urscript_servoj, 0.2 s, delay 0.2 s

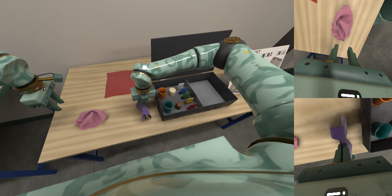R joints 90 24 -105 105 -126 90 58, 409 -69 138, 0 0 -100, -2 -100 0, 4. L joints 117 59 -124 109 -109 86 -70, 441 316 220, 0 0 -100, -100 3 0, 30. Torso joints 377. Base. Head -14 55. Camera 123 -17 603, 56 -14 -82, -24 -97 0
servoj([1.5757, 0.4107, -1.8287, 1.8369, -2.1927, 1.5666, 1.0130]) # right
rq_move(247) # right
servoj([2.0484, 1.0234, -2.1605, 1.9065, -1.8997, 1.5051, -1.2266]) # left
rq_move(186) # left
set_torso([0.377])
set_base([0.000, 0.000, 0.0000])
set_head([-0.2418, 0.9607])

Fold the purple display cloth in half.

servoj([1.5330, 0.3175, -1.8296, 1.7559, -2.2119, 1.5527, 1.0415]) # right
rq_move(255) # right
set_base([0.000, 0.000, -0.0001])
